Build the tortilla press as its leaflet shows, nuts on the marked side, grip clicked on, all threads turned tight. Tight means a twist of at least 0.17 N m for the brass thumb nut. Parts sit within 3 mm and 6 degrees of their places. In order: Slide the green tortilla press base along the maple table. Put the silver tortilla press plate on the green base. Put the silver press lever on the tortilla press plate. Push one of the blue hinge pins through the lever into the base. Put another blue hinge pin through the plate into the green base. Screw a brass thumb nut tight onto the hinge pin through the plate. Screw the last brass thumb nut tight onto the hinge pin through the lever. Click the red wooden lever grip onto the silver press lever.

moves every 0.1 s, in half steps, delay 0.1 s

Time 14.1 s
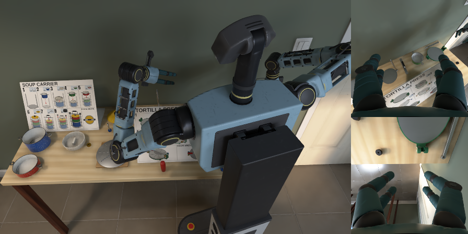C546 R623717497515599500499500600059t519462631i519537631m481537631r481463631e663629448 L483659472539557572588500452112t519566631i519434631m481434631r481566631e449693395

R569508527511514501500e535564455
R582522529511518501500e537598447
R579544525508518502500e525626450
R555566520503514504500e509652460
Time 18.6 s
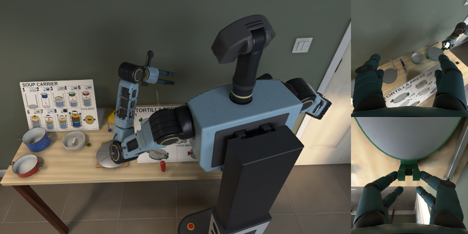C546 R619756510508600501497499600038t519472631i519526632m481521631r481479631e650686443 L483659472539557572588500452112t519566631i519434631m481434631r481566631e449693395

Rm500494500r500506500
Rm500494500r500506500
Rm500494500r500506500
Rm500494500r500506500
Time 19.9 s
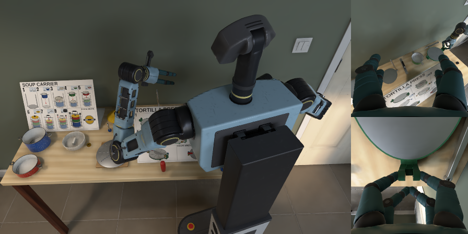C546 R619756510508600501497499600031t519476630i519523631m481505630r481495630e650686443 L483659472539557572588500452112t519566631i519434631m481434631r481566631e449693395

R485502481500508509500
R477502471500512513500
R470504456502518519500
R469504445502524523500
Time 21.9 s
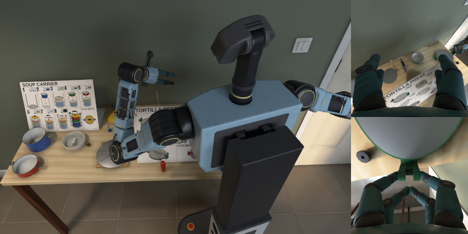C546 R636756485513599499515499599031t519476630i519523631m481505630r481495630e667671427 L482659471539557572588500452112t519566631i519434631m481434631r481566631e449693395

R514498571499452488500
R503500575499450493500
R492500576500448496500
R481500575501448498500
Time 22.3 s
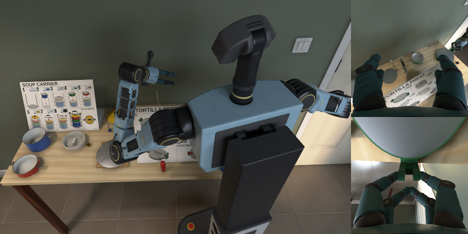C546 R640755496520598502490500599031t519476630i519523630m481505630r481495630e664675432 L483659471539557572588500452112t519566631i519434631m481434631r481566631e449693395

R471500573500448500500
R466500570500448500500
R459500567500448500500
R457500561503448499500
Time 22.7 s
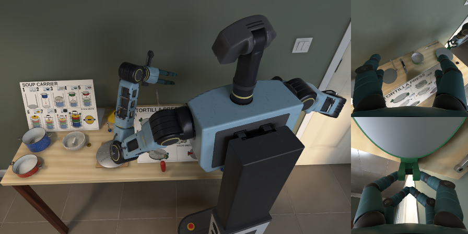C546 R637755508519598507463500593031t519476630i519523630m481505630r481495630e659679438 L483659472539557572588500452112t519566631i519434631m481434631r481566631e449693395

R457500552503454499500
R461500543500460500500
R470500530500472500500
R477500520500480500500
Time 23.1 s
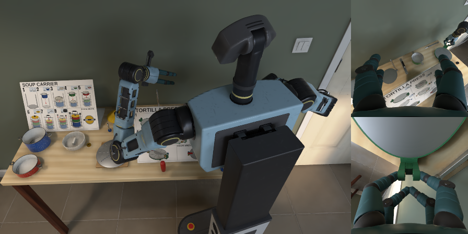C546 R631755517517598513440500580031t519476630i519523630m481505630r481495630e654682443 L483659472539557572588500452112t519566631i519434631m481434631r481566631e449693395

hold
hold
hold
R496500498
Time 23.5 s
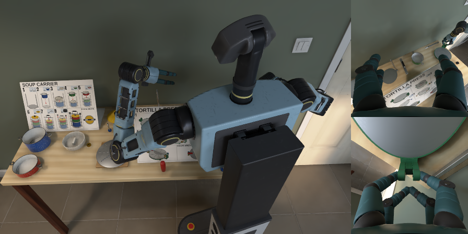C546 R628755520515598514434500575031t519476630i519523630m481505630r481495630e652683445 L483659472539557572588500452112t519566631i519434631m481434631r481566631e449693395

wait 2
R494500499500496500500
R489500504500492500500
R480500508500484500500
R472500515501476498500
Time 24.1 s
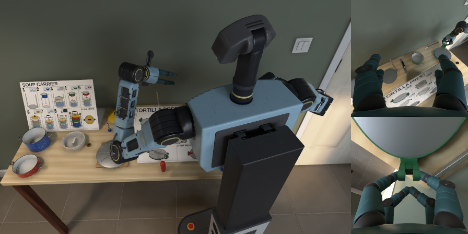C546 R627755520515598514433499574031t519476630i519523630m481505630r481495630e652683445 L483659472539557572588500452112t519566631i519434631m481434631r481566631e449693395

R460500523501466498500
R448500528501458498500
R439500530500454500500
R434500530500450500500
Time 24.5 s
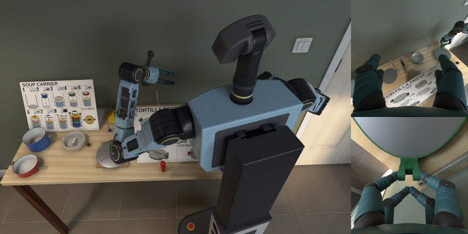C546 R622755523513598516422500563031t519476630i519523630m481505630r481495630e649684448 L483659471539557572588500452112t519566631i519434631m481434631r481566631e449693395

R429498527500450500500
R426498524500448500500
R424498518500448500500
R424498514501448498500
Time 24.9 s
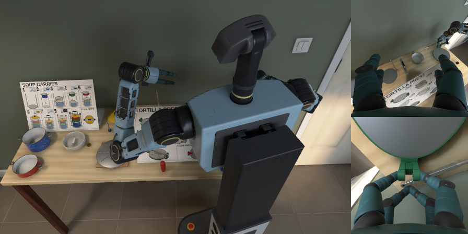C546 R612755528508598519409500540031t519476630i519523630m481505630r481495630e643685452 L483659472539557572588500452112t519566631i519434631m481434631r481566631e449693395

R424498510503448499500
R421498506503450499500
R424498501500450500500
R422498495500450500500
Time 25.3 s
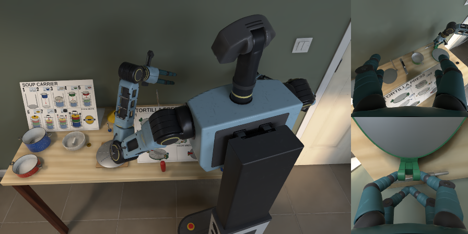C546 R600755531503598521401500514031t519476630i519523630m481505630r481495630e639686455 L483659472539557572588500452112t519566631i519434631m481434631r481566631e449693395

R425500490500448500500i501458476
R423500484500448500500i501458476
R426500479500450500500i501458476
R427500476500450500500i501459476
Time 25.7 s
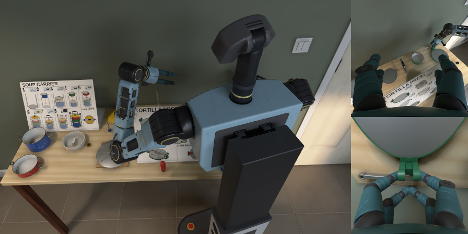C546 R588755530497598521401500487031t519476630i519523630m481505630r481495630e634687457 L483659472539557572588500452112t519566631i519434631m481434631r481566631e449693395

R430500470501450498500i501459476
R433500465501448498500i501459476
R435500459500448500500i501458476
R438500454500448500500i501459476
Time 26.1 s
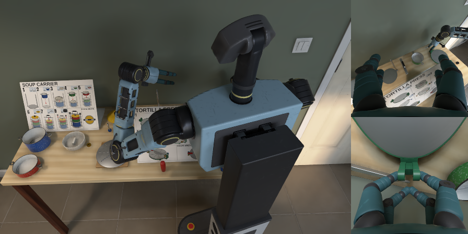C546 R577755526492598519408500461031t519476630i519523630m481505630r481495630e631688459 L483659472539557572588500452112t519566631i519434631m481434631r481566631e449693395

R443500448500450500500i501459476
R447500445502450501500i501459476
R454500440502450501500i501459476
R458500435500450500500i501459476
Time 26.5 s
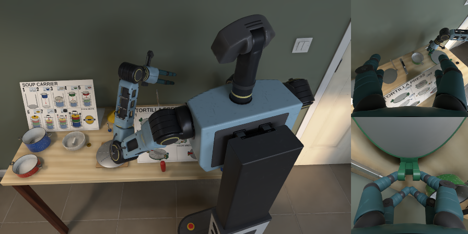C546 R568755519487598516422500437031t519476630i519523630m481505630r481495630e630689458 L483659472539557572588500452112t519566631i519434631m481434631r481566631e449693395

R466500432500450500500i501459476
R473500429500450500500i502459476
R481500426500450500500i502459476
R488500425501452498500i502459476
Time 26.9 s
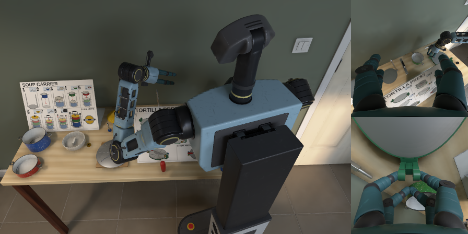C546 R561755509483598512442500419031t519476630i519523630m481505630r481495630e632689457 L482659472539557572588500452112t519566631i519434631m481434631r481566631e449693395

R498500423501452498500i502459476
R504500424500452500500i502458476
R512500426500454500500i502459476
R519500429500456500500i502459476
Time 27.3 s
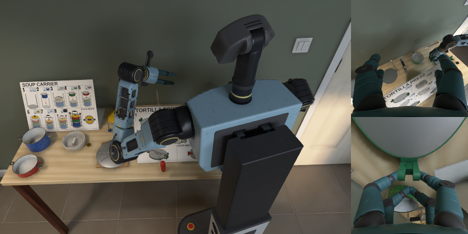C546 R560755498480598508465500406031t519476630i519523630m481505630r481495630e636688455 L482659472539557572588500452112t519566631i519434631m481434631r481566631e449693395

R524500438501462498500i502459476
R526500448500468500500i502459476
R521500461500476500500i502459476
R517500475500484500500i502459476
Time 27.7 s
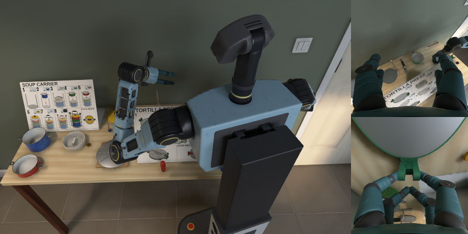C546 R562755488479598503486500401031t519476630i519523630m481505630r481495630e641687453 L482659472539557572588500452112t519566631i519434631m481434631r481566631e449693395

R512500486i502459476
Ri502458476
Ri502458476
Ri502458476
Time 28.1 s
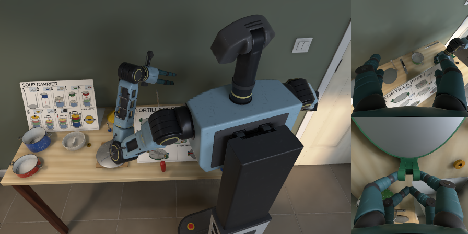C546 R564755484479598501493500400031t519476630i519523630m481505630r481495630e644685452 L482659472539557572588500452112t519566631i519434631m481434631r481566631e449693395

Ri502459476
Ri502459476
Rt500521493i502467484m500471480r500529480
Rt500507499i501488497m500489495r500511495
Rt500499500i500501500m500501500r500499500
Rt500497500i500503500m500503500r500497500
Rt500496500i500505500m500505500r500495500
Rt500484500i500517500m500527500r500473500
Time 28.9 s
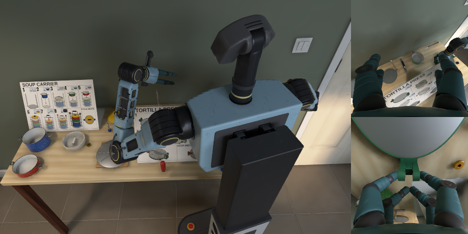C546 R564755484479598501493500400037t519473630i519526631m481507631r481493631e644685452 L482659471539557572588500452112t519566631i519434631m481434631r481566631e449693395

Rt500481500i500519500m500527501r500473501
Rt500488500i500512500m500524500r500476500
Rt500501500i500501500
Rt500508500i500495500
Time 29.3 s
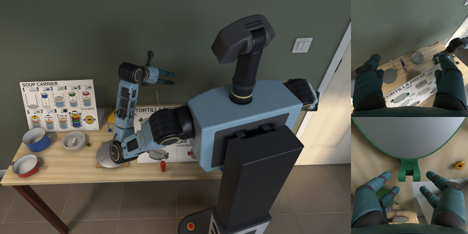C546 R564755484479598501493500400069t519456630i519541631m481533631r481467631e644685452 L483659472539557572588500452112t519566631i519434631m481434631r481566631e449693395

hold
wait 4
R501498498
R501496498
R501492498
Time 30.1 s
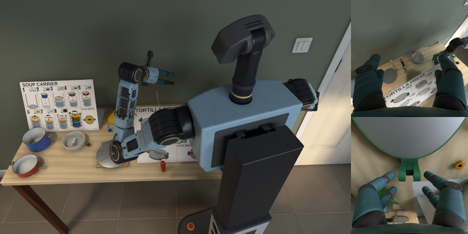C546 R564755484479598501493500400056t519464630i519536631m481536631r481464631e644685452 L482659472539557572588500452112t519566631i519434631m481434631r481566631e449693395

R504486497
R505474498
R510462498
R513448497
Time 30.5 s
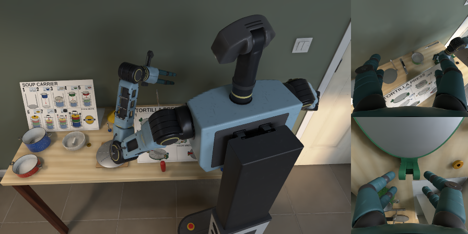C546 R565754484479598502493500400056t519464630i519536631m481536631r481464631e644685452 L482659472539557572588500452112t519566631i519434631m481434631r481566631e449693395

R515440496
R513446497
R508458497
R505474498
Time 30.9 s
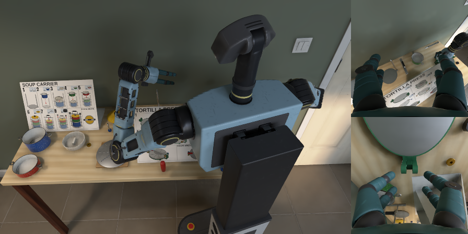C546 R566745484479598502493500400056t519464630i519536631m481536631r481464631e648681452 L483659472539557572588500452112t519566631i519434631m481434631r481566631e449693395

hold
hold
hold
hold
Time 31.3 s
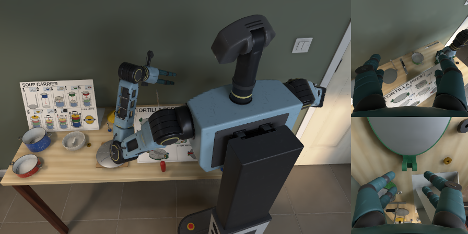C546 R567742484479598502493500400056t519464630i519536631m481536631r481464631e648680453 L483659472539557572588500452112t519566631i519434631m481434631r481566631e449693395

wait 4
L489504495495498502500t500488500i500512500m500512500r500488500
L473512487488494501500e478484482
L445530475477488502500t500489500i500511500m500511500r500489500e462474459
L419550465467484504500t500490499i500510499m500510499r500490499e450466433
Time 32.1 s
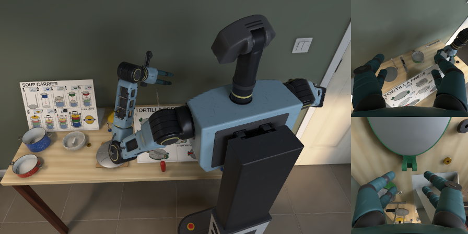C546 R567742484479598501493500400056t519464630i519536631m481536631r481464631e648680453 L480660471538560571589499454096t519555631i519443632m481443632r481556632e448693394

L397574456462480506500t500489500i500511500m500511500r500489500e456468414
L382594451459478507500t500489500i500511500m500511500r500489500e464470396
L378612449461478507500t500488500i500512500m500512500r500488500e479478392
L380622450462478508500t500488500i500511500m500511500r500489500e497488403
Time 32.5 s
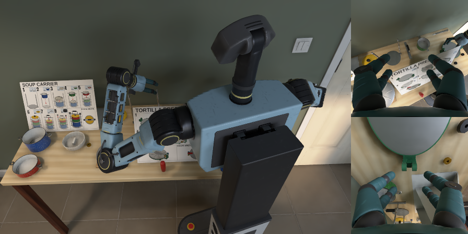C546 R567742484479598501493500400056t519464630i519536631m481536631r481464631e648680453 L464672464530574561593492464073t519544631i519455631m481455631r481545631e441688382

L383632452466480510500t500488500i500511500m500511500r500489500
L388638452468480511500t500489500i500512500m500512500r500488500
L393644454471480510500t500495500i500510500m500510500r500490500
L398648454471480510500t500496500i500505500m500505500r500495500
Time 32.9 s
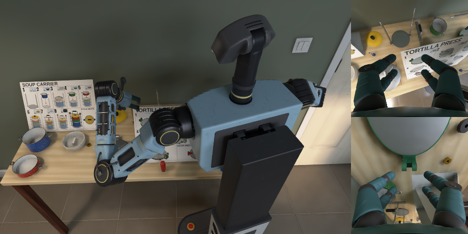C546 R567742484479598501493500400056t519464630i519536631m481536631r481464631e648680453 L445693457521584549597491476046t519530631i519467631m481467631r481533631e442688367

L401650456472480511500
L403654457472480511500t500494499i500507499m500507499r500493499
L408656460471480513500t500499500i500501500m500501500r500499500
L414658462471478513500i500502500m500502500r500498500
